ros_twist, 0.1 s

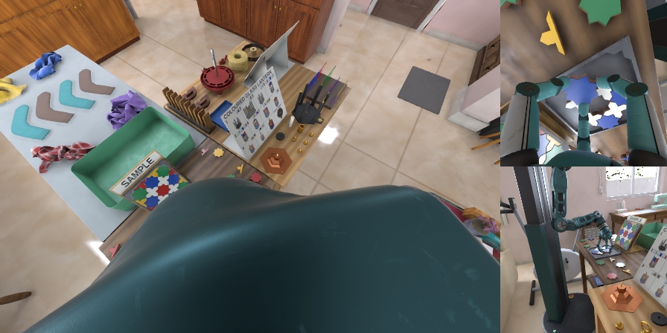R 294 92 50, 0 -1 -100, -86 50 -1, 48, tips 0 -33 152, 28 16 151, -27 16 152. Base. Camera 84 -24 850, 37 -16 -91, -40 -92 0

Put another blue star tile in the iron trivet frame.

twist: {linear: {x: 0.000, y: 0.000, z: 0.000}, angular: {x: 0.00, y: 0.00, z: 0.00}}
gripper: {position: 0.033}
thumb: {thumb_x: 0.000, thumb_y: 0.000, thumb_z: 0.000}
index: {index_x: 0.000, index_y: 0.000, index_z: 0.000}
middle: {middle_x: 0.000, middle_y: 0.000, middle_z: 0.000}
cmd_vel: {linear: {x: 0.000, y: 0.000}, angular: {z: 0.00}}
